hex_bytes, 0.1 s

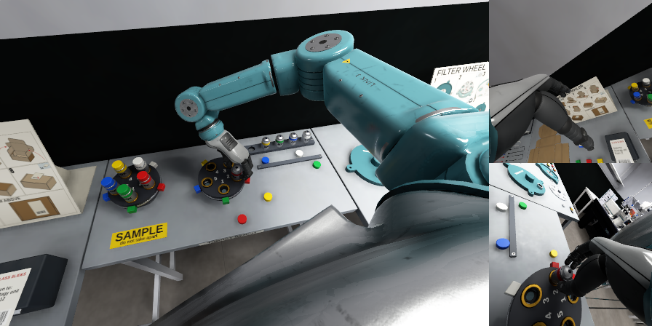R -24 468 319, -1 100 -1, 82 0 -58, 36, tips 15 21 124, 24 72 125, 6 73 125. L -510 61 90, 0 100 0, 52 0 -85, 96, tips 15 12 123, 21 -106 124, 4 -106 125. Base. Head -31 54. Camera 589, 0 81 59, 100 0 0

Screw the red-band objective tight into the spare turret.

8067F980E7F77F87BDB52800800800800800800800800800800800800800800800000800800800800800800800800800800800800800800
